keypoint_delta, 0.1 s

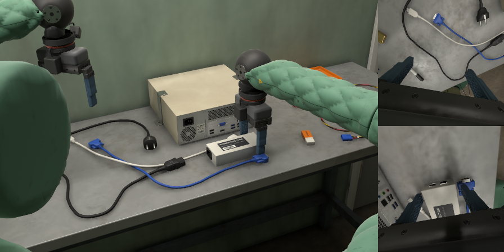R 135 608 961, 1 100 0, 36 0 -93, 80. L -302 434 915, 0 100 0, 92 0 -40, 110. Camera 1436, -3 50 87, 100 5 0

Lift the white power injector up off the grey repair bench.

R500499499513500464484501539 L500500500500500500500500500
